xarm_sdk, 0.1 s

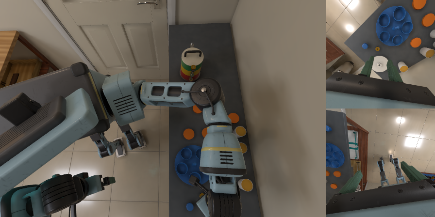R 361 57 294, 0 0 -100, 0 -100 0, 110. L 524 427 222, 0 0 -100, -31 95 0, 37. Base. Camera 405 334 943, -35 6 -94, 33 94 -6
right.set_servo_cartesian([361.2, 56.6, 293.7, -179.9, 0.0, 0.0])
right.set_gripper_position(850)
left.set_servo_cartesian([523.8, 427.3, 222.3, -180.0, 0.2, -162.0])
left.set_gripper_position(289)
base.move(0.0, 0.0, 0.0)

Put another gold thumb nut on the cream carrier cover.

right.set_servo_cartesian([360.9, 56.8, 293.8, -180.0, 0.0, 0.0])
left.set_servo_cartesian([523.6, 427.6, 222.4, -179.8, 0.3, -162.0])
base.move(0.2, -0.8, -1.4)
